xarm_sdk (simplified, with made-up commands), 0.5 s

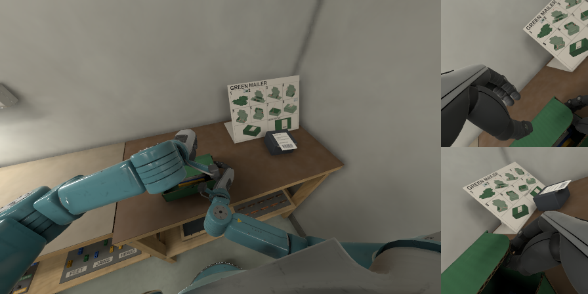R 472 -92 105, 90 29 -32, 30 -95 0, 0, tips 15 40 124, 22 53 125, 4 54 124. L 441 -21 233, 27 -11 -96, -94 19 -29, 40, tips 15 -20 125, 21 -74 125, 4 -74 125. Base. Head -16 47. Camera 130 -22 585, 66 -19 -73, -27 -96 0
right.set_servo_cartesian([471.6, -91.8, 105.0, -179.4, -71.4, 17.2])
right.set_gripper_position(0)
right.move_thumb(15.0, 39.9, 124.4)
right.move_index(22.1, 52.9, 125.3)
right.move_middle(4.4, 53.8, 124.4)
left.set_servo_cartesian([440.9, -21.3, 233.4, -163.4, -2.9, -102.0])
left.set_gripper_position(351)
left.move_thumb(15.2, -19.7, 124.6)
left.move_index(21.3, -74.4, 125.1)
left.move_middle(4.5, -74.4, 125.1)
base.move(0.0, 0.0, 0.0)
head.move(-15.9, 46.9)

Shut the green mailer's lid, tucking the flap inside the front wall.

right.set_servo_cartesian([471.6, -92.6, 103.9, -179.6, -71.2, 17.4])
right.set_gripper_position(4)
right.move_thumb(15.4, 58.4, 117.3)
right.move_index(19.8, 39.7, 119.4)
right.move_middle(4.4, 53.1, 123.7)
left.set_servo_cartesian([460.0, -27.3, 192.2, -165.0, 2.5, -106.0])
left.set_gripper_position(350)
left.move_thumb(15.1, -19.0, 124.6)
left.move_index(21.2, -74.5, 125.1)
left.move_middle(4.5, -74.5, 125.0)
base.move(-0.1, 0.0, 0.0)
